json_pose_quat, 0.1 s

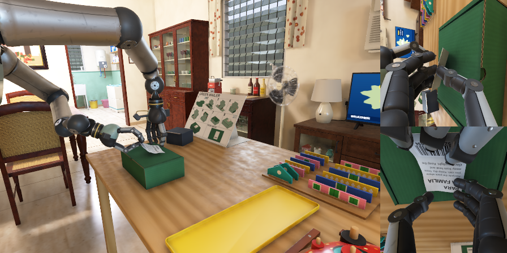R 597 4 126, 0 0 -100, 1 100 0, 33, tips 0 -27 145, 23 25 146, 0 24 146, -23 25 146. L 506 2 132, 80 -42 -42, -45 4 -89, 0, tips 0 -4 139, 23 -23 146, 0 -15 144, -23 -23 147. Base. Camera 214 -800 411, 54 80 -25, 82 -57 -4
{"right": {"position": [0.597, 0.004, 0.126], "rotation": [0.002, -0.003, -1.000, 0.001], "gripper": 0.033, "thumb": [0.000, -0.027, 0.145], "index": [0.023, 0.025, 0.146], "middle": [0.000, 0.024, 0.146], "ring": [-0.023, 0.025, 0.146]}, "left": {"position": [0.506, 0.002, 0.132], "rotation": [0.237, -0.497, 0.681, -0.483], "gripper": 0.000, "thumb": [0.000, -0.004, 0.139], "index": [0.023, -0.023, 0.146], "middle": [0.000, -0.015, 0.144], "ring": [-0.023, -0.023, 0.147]}, "base": [0.000, 0.000, 0.000]}

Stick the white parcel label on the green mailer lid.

{"right": {"position": [0.597, 0.003, 0.126], "gripper": 0.034, "middle": [0.000, 0.025, 0.147], "ring": [-0.023, 0.025, 0.147]}, "left": {"position": [0.506, -0.003, 0.129], "rotation": [0.253, -0.522, 0.662, -0.474], "thumb": [0.000, -0.014, 0.132], "middle": [0.000, 0.001, 0.137], "ring": [-0.023, -0.023, 0.146]}}
